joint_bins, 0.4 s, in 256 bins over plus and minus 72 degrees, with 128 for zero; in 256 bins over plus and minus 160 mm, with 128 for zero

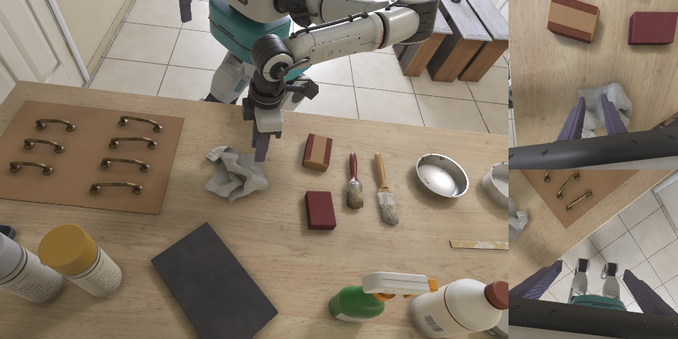R joints 137 -2 -98 70 -43 97 -107, 366 70 250, 0 0 -100, 0 -100 0, 128. L joints -13 113 14 106 111 -84 -12, 385 443 70, 0 1 -100, 52 85 1, 32. Torso joints 229. Camera 728 748 666, -41 -37 -83, -75 65 8

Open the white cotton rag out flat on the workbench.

128 128 128 128 128 128 128 255 122 126 126 130 124 135 128 64 128
